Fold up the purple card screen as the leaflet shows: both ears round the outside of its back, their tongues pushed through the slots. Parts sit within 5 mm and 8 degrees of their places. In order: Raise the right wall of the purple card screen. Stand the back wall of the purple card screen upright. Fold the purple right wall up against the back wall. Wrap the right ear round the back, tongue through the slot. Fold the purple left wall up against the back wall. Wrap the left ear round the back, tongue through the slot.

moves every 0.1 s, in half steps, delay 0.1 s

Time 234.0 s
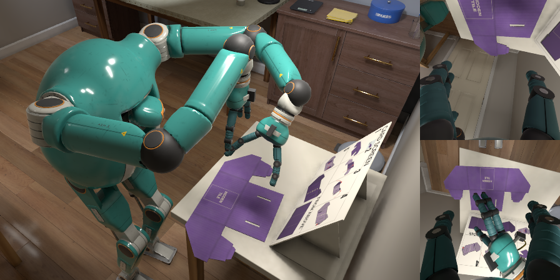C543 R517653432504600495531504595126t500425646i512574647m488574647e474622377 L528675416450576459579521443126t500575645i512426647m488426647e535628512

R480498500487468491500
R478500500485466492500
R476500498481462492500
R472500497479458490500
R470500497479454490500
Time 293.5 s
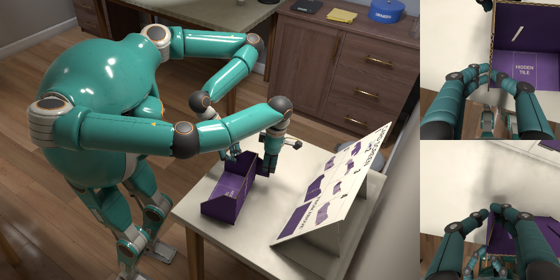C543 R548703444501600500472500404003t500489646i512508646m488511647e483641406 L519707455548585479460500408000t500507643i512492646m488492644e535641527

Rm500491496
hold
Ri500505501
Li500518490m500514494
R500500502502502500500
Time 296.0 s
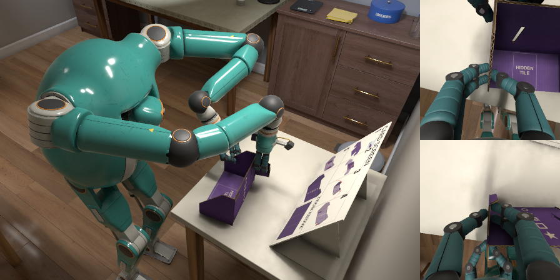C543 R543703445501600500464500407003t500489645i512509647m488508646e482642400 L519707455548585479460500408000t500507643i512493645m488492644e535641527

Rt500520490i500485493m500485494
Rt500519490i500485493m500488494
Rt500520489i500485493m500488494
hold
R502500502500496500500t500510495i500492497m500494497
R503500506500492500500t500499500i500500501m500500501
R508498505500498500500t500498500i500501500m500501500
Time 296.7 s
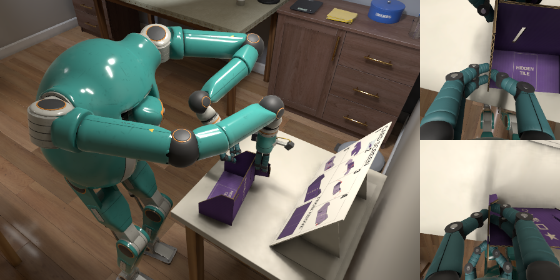C543 R543703445501600500465500406000t500491645i512507646m488505645e482642400 L519707455548585479460500408000t500507643i512493645m488492644e535641527

R510498499500508500500t500497500i500503500m500502500
R515494493500514500500t500497500i500504499m500503499
R517490490502512500500t500496500i500506500m500506500
R515482491502508500500i500505500m500507500
R511470493500504500500i500504500
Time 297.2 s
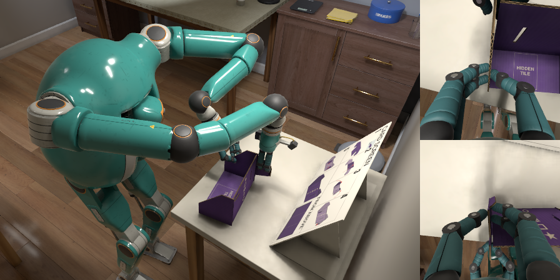C543 R546701444501600501459501409009t500486645i512513646m488511646e483640403 L519707455548585479460500408000t500507643i512493645m488492644e535641527

R506456497500504500500t500493500i500509500m500509501
R500444498500510502500t500485500i500516500m500516501 L498512500m500513495
R494450501500524504500t500481500i500518500m500519500
R490472503501544508500m500514500
R485492505503558510500
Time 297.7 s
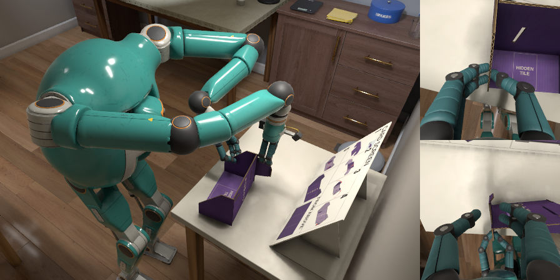C543 R546689444499600500446500416043t500469645i512530647m488529647e483634404 L519707455548585479460500408000t500507643i512493645m488492645e535641526

R481500504503564510500
R481504504503564510500
R481504504503562510500e497516488
R481504504503562510500
R483506504503562510500
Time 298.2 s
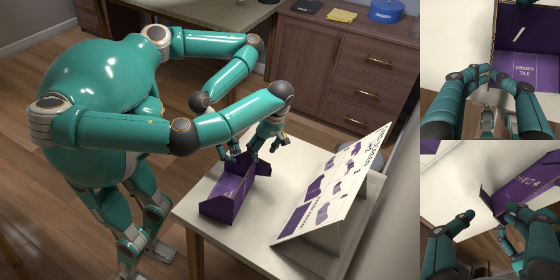C543 R541689445491599506408495460052t500464645i512534647m488534647e483636400 L519707455548585479460500408000t500507643i512493645m488492645e535641526

R487504505503548508500
R494502501502524504500
hold
hold
hold
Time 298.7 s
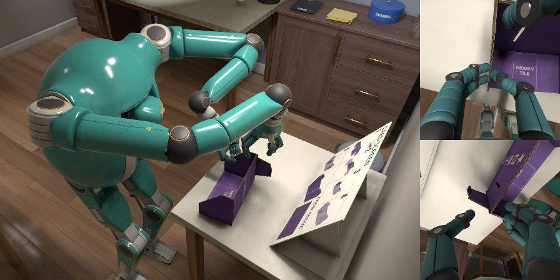C543 R538689446489599511401491487052t500464645i512534647m488534647e482637398 L519707455548585479460500408000t500507643i512493645m488492645e535641526

hold
R504500498500486498500t500508500i500492500m500492500
R508500499500472498500t500512500i500488500m500488500
R510498499498466496500t500512500i500488500m500488500
R510498499498464496500t500512500i500488500m500488500
R510498497500464496500t500502500i500498500m500498500
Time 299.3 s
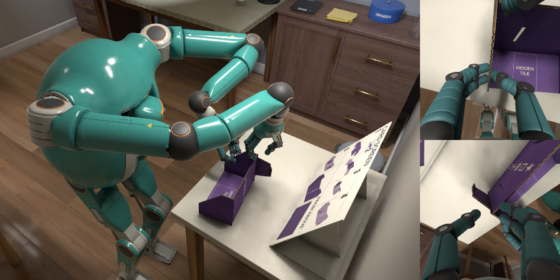C543 R540689445490599508407493464027t500478645i512521647m488521647e483636401 L519707455548585479460500408000t500507643i512493645m488492645e535641526

R510500497500466496500t500510497i500492498m500492498
R510500497500466496500t500503500i500498500m500498500
R510498497500466496500t500509497i500493498m500493498
R510498497498466496500t500499502i500499501m500499501
R510500497498466496500t500504499i500496499m500496499
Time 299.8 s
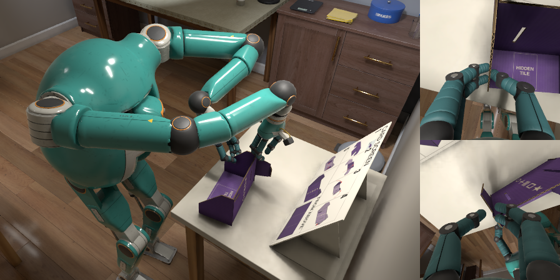C543 R543688445491600504423496436012t500486644i512515645m488514645e483635404 L519707455548585479460500408000t500507643i512493645m488492645e535641526

R510500499500466496500t500511496i500491497m500491497
R510498499500466496500t500501500i500499500m500499500
R510498497500466496500t500495503i500503502m500503502
R510500497500466496500t500497503i500501502m500501502
R510502497501466494500i500498501m500498501
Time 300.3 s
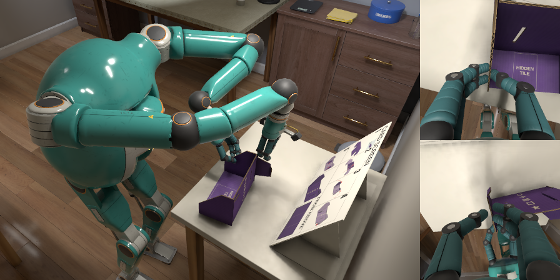C543 R545688444494600502448499415010t500486645i512513646m488513646e484634406 L519707455548585479460500408000t500507643i512493645m488492645e535641526

R508502497499466494500t500502500i500499500m500499500
R506504497498466496500t500509497i500494498m500494498
R506506499500466496500t500502499i500498499m500498499
R506508499500466496500t500507497i500494498m500494498
R506510499500466496500t500499501i500501501m500501501
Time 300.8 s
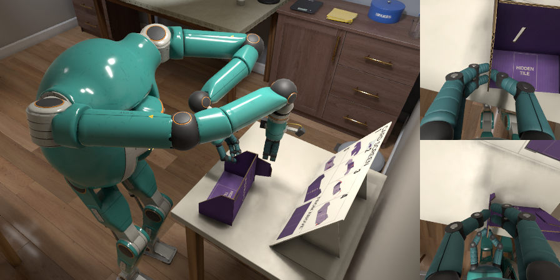C543 R547689444498600501475500403000t500492644i512509645m488508645e484634406 L519707455548585479460500408000t500507643i512493645m488492645e535641526

R506510499500466496500t500504499i500497499m500497499
R506508499498470498500t500495503i500502502m500503502
R504504498500482498500t500496502
R502502500500492498500
R500500498500498500500
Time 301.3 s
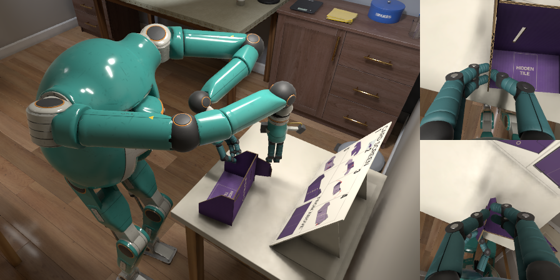C543 R548691443501600500500500400002t500490645i512509647m488509647e483635405 L519707455548585479460500408000t500507643i512493645m488492645e535641526

R500500500t500499500
hold
hold
R500502498500496500500 L498514500502502500500
R498508496500492500500 L498514500502504500500
R498522496 L498514500502506502500
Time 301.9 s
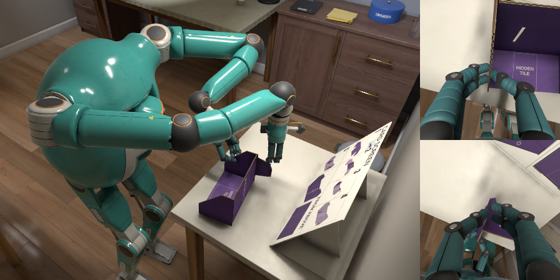C543 R548691443501600500502500400003t500489645i512509647m488510647e483635405 L519707455548585479459500409000t500507643i512493645m488492645e535642526

R500534498 L498512500502506502500
R500536498
R502534498
R502532498
R500532500
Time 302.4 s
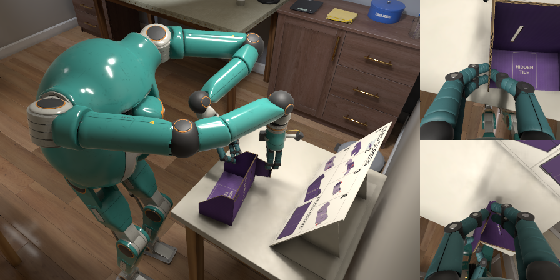C543 R548699443500600500503500400003t500489645i512509647m488510647e483640405 L519707455547585478457500410000t500506643i512492645m488492645e535641527

R498520504500502500500
R495506508500506500500
R496500504500512500500
R498500500500518500500i500500499
R500502498500520500500
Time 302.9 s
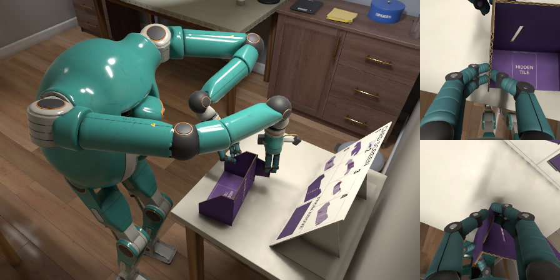C543 R547703443501600500497500400003t500489645i512510647m488510647e483641405 L519707454547585478457500410000t500506643i512492645m488492645e535641526

R500500498500520500500
R500500498500520502500
R500500498500518500500i500499500
R500500500500518500500
R498500498500516500500m500499499
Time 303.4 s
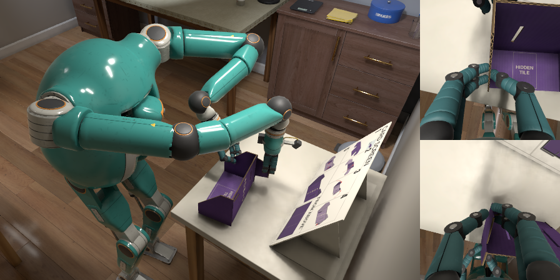C543 R547703443500600500480500402004t500489645i512510646m488510647e483641405 L519707454547585477457500410000t500506643i512492645m488492645e535641526

R500500500500510500500
R500500500500506500500m500498499
hold
hold
R498502500500510500500m500497499
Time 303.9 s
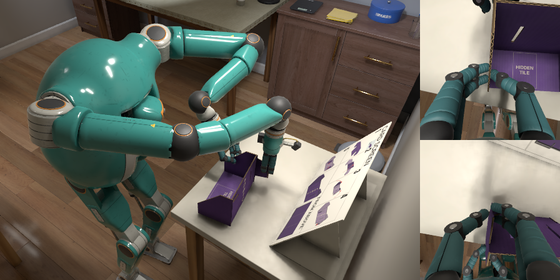C543 R547703443500600500472500404004t500489645i512509646m488511647e483641404 L519707454547585477457500410000t500506643i512492645m488492645e535641526

R498502498500522500500
R496502498500526500500
R496502500500524500500m500497499
R494502499500522500500
R492502501500518500500i500501501
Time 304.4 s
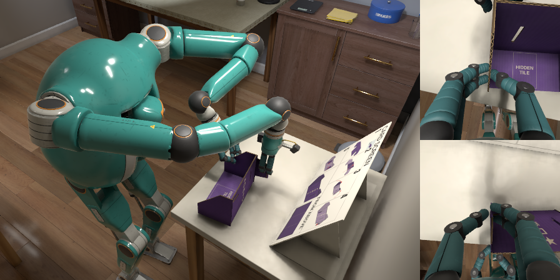C543 R547703442501600499454500411003t500489645i512508646m488510647e483641402 L519707454547585477457500410000t500506643i512492645m488492645e535641526

R489502505500514502500i500502501m500496499
R487502507500510502500i500503501
R487502509500502500500
R487502509502496500500i500504501e499512492
R489502507502490502500e499510494
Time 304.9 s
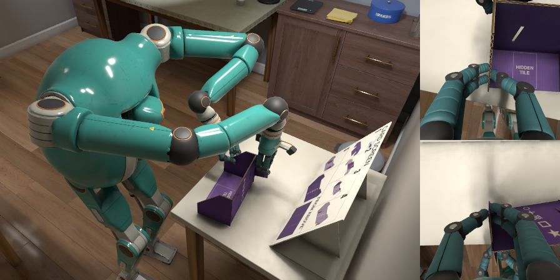C543 R545703442501600499447500415003t500489646i512510647m488508646e482642400 L518707454547585477457500410000t500506643i512492645m488492645e535641526

R489502507500484502500t500504499i500497499m500497499
R491502505500480500500t500512494i500488495m500492496
R495500506500480500500t500520490i500481492m500487494
R496500504500488500500t500522488i500479490m500485493
Ri500482491
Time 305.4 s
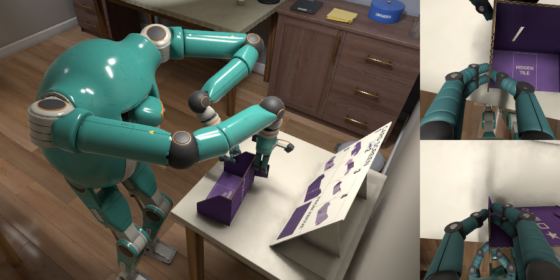C543 R543703443501600499459499409000t500492644i512508646m488506645e482643399 L518707454547585477457500410000t500506643i512493645m488492645e535641526

R498500502502498502500i500484492m500485493
hold
hold
hold
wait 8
R500500504500498500500t500515492i500487494m500489495
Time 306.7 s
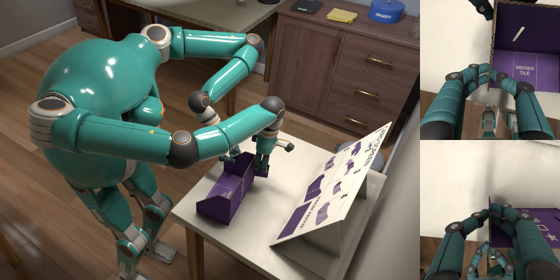C543 R543703443500600499460499408000t500492644i512508646m488506645e482643399 L518707454547585477457500410000t500506643i512493645m488492645e535641526

R501500506500496500500t500505498i500496499m500496499
R503498508500494500500t500499500i500501500m500501500
R506498505500502500500t500498500i500502500m500502500
R510496499500510500500t500497499i500503499m500503499
R515492493502512500500t500496499i500503499m500503499
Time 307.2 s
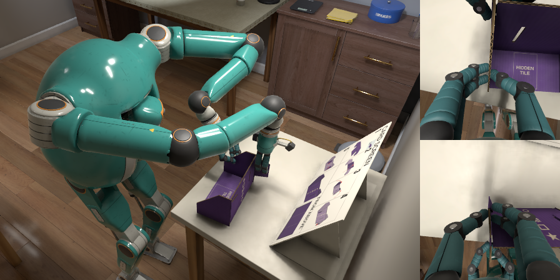C543 R543703444500600499460499408004t500489645i512512647m488508646e483642401 L518707454547585477457500410000t500506643i512492645m488492645e535641526

R517486490502510498500t500497500m500503500
R515474491500506498500m500502500
R511462493498504500500t500496501i500504500m500506501
R502450496500506502500t500487501i500513500m500515501 L500514500
R496444502502514502500t500479501i500520501m500521501
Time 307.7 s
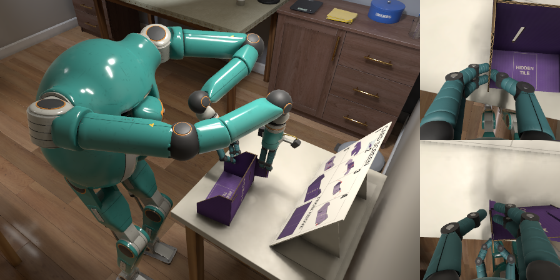C543 R546694442500600499452500412018t500482645i512518646m488516646e483637403 L518707454547585477457500410000t500506643i512493645m488492645e535641526

R492460503501536506500i500516500m500518500
R487482505503554508500 L500512500
R483498504503562510500
R482502502503562510500
R481504506503562510500
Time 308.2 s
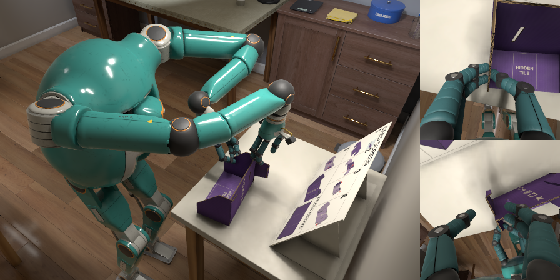C543 R543688443494600503421497439052t500465646i512534646m488534646e483635402 L518707454547585477457500410000t500506643i512493645m488492645e535642526

R483504504503564508500
R483504504503562508500
R483504504503558508500
R490504503503538506500
hold
